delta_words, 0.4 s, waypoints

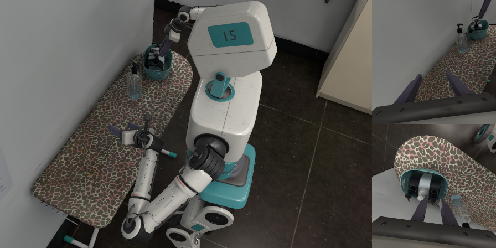R 8 1324 1515, -37 93 2, -2 1 -100, 36. L -142 1273 977, -53 52 67, 85 30 44, 80. Base. Camera 2207, 8 78 62, 100 -10 0

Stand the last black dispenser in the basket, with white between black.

R right 22 up 71 near 2 tipaway 0 open 59 B500500500
